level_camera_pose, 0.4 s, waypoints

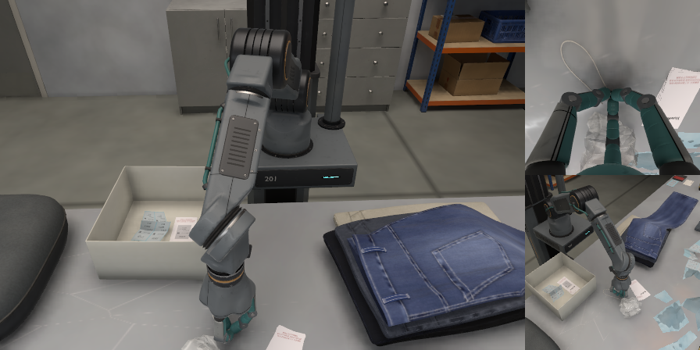R -59 649 423, 0 100 0, 68 0 -74, 3, tips 0 -12 145, 6 3 145, -9 6 145. Camera 664, 0 58 81, 100 0 0
R485662356500600500568500426003t500500500i500500500m500500500

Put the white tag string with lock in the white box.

R485660356500600501568500426000t500506498i494496496m507495496
